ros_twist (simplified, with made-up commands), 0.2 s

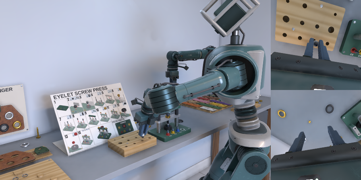R 351 -340 194, -1 -1 -100, -38 92 0, 67. L 429 126 77, 27 -19 -94, -57 -82 0, 15. Base. Camera 134 1192 540, 28 -93 -22, -96 -29 -3

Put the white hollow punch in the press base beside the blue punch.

right_twist: {linear: {x: 0.000, y: 0.000, z: 0.000}, angular: {x: 0.00, y: 0.00, z: 0.00}}
right_gripper: {position: 0.067}
left_twist: {linear: {x: -0.120, y: -0.086, z: 0.097}, angular: {x: 0.00, y: -0.01, z: -0.16}}
left_gripper: {position: 0.000}
cmd_vel: {linear: {x: 0.000, y: 0.000}, angular: {z: 0.00}}
